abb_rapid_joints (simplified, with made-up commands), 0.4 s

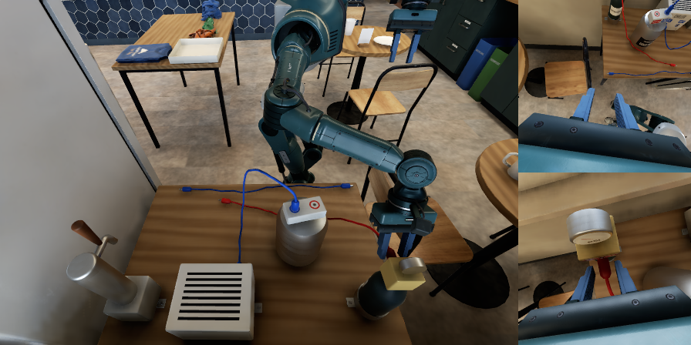R joints 49 84 -55 75 -115 73 -117, 415 -686 958, 14 -39 -91, -93 -36 1, 36. L joints 134 2 -106 95 -45 48 -2, 353 -167 1180, 6 -48 -88, -99 -13 0, 36. Torso joints 432. Base. Camera 230 -996 1487, -27 61 -74, 93 36 -4
T_ROB_R: MoveAbsJ [49.5,83.6,-55.1,75.0,-114.6,72.5,-116.6], v10, fine, tool0;
T_ROB_R: g_MoveTo 36.2;
T_ROB_L: MoveAbsJ [133.5,2.3,-105.7,94.7,-45.4,48.1,-1.9], v10, fine, tool0;
T_ROB_L: g_MoveTo 36.4;
Set_torso [431.8];
Set_base [0.0,0.0,0.0];

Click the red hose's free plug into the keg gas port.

T_ROB_R: MoveAbsJ [54.6,86.8,-50.4,82.2,-114.3,83.7,-116.3], v200, fine, tool0;
Set_base [0.1,-0.1,0.0];
